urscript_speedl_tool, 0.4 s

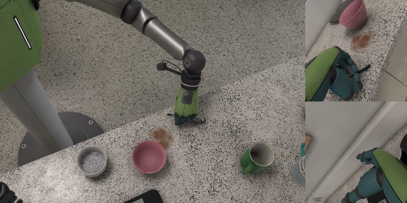R -107 651 12, 99 15 5, -2 42 -91, 96, tips 15 -12 123, 21 106 124, 4 106 125, -13 107 122, -28 104 102. L 152 956 422, 4 100 -7, 19 6 98, 0, tips 18 -36 106, 19 -53 107, 6 -44 67, -10 -41 60, -21 -41 54. Camera 954, 5 89 45, 100 -6 0

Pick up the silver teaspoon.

speedl(in_tool([0.000, 0.000, 0.000, 0.00, 0.00, 0.00]), a=5) # right
rq_move(0) # right
set_thumb([0.000, 0.000, 0.000]) # right
set_index([0.000, 0.000, 0.000]) # right
set_middle([0.000, 0.000, 0.000]) # right
set_ring([0.000, 0.000, 0.000]) # right
set_little([0.000, 0.000, 0.000]) # right
speedl(in_tool([0.078, 0.043, -0.006, 0.02, 0.03, 0.63]), a=5) # left
rq_move(255) # left
set_thumb([0.000, 0.000, 0.000]) # left
set_index([0.000, 0.000, 0.000]) # left
set_middle([0.000, 0.000, 0.000]) # left
set_ring([0.000, 0.000, 0.000]) # left
set_little([0.000, 0.000, 0.000]) # left
